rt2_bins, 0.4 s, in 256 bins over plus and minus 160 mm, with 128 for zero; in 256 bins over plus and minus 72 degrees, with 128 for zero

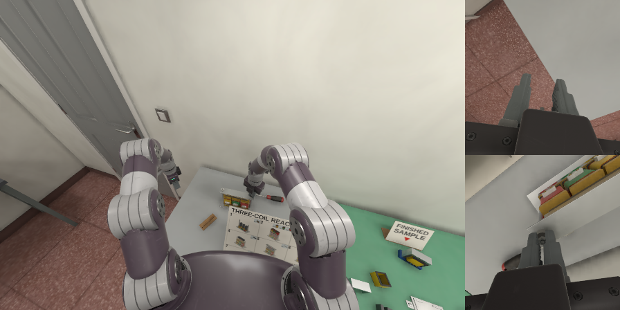R 465 -73 159, 0 0 -100, 54 84 0, 9. L 494 352 171, 0 0 -100, -82 -57 0, 31. Base. Camera 25 7 905, 70 4 -71, 6 -100 0

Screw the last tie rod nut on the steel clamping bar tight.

0 127 128 127 128 127 78 255 128 128 128 128 128 128 172 128 128 128
